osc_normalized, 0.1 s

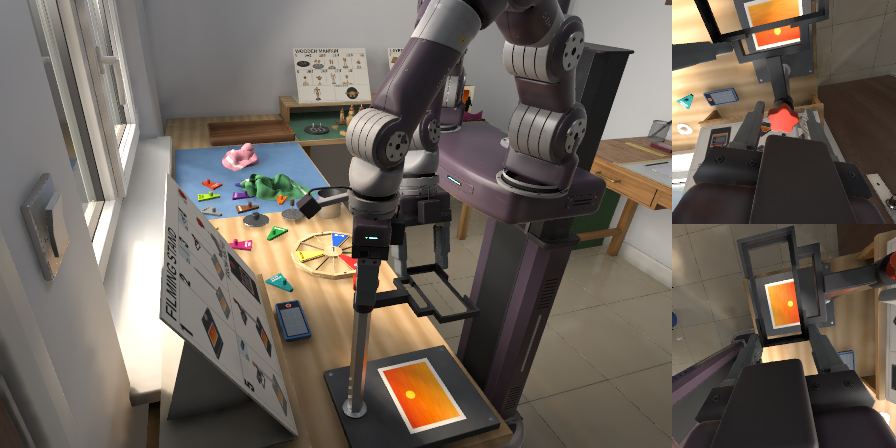R 314 259 267, 0 34 -94, 100 1 0, 68. L 444 323 296, 1 0 -100, 35 94 0, 54. Base. Camera 657 814 688, -28 -83 -48, -95 30 4

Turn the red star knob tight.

[0.000, 0.000, 0.000, 0.000, 0.000, 0.000, -0.22, 0.003, 0.006, -0.004, -0.003, 0.002, 0.138, -0.15, 0.000, 0.000, 0.000]
